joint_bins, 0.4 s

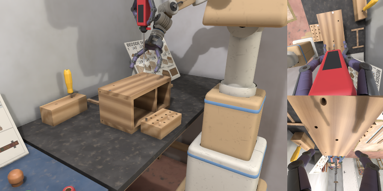R joints 71 11 -103 80 -34 1 -26, 379 51 204, 0 65 -76, -100 1 1, 110, tips 0 -63 146, 0 63 147. L joints 119 -1 -112 92 -68 27 -6, 380 58 391, 2 2 -100, 99 -14 2, 34, tips 0 23 144, 0 -28 145. Torso joints 678. Base. Camera -139 831 430, 52 -78 -36, -83 -56 0

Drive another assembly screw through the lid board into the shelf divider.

128 130 128 128 129 130 126 222 128 128 128 128 128 128 128 123 127 122 128 130 126 40 128 128 128 128 128 128 128 128 129 128
